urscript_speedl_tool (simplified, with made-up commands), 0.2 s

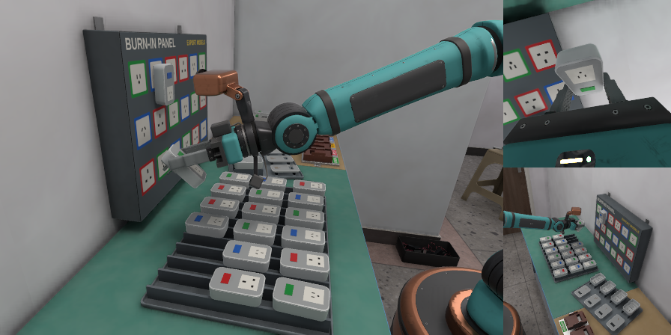R -131 222 559, -96 28 -8, 6 -9 -99, 53. Camera 437, 2 39 92, 100 -4 0

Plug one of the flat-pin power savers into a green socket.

speedl(in_tool([-0.131, -0.059, -0.026, 0.05, -0.69, -0.08]), a=5)
rq_move(145)
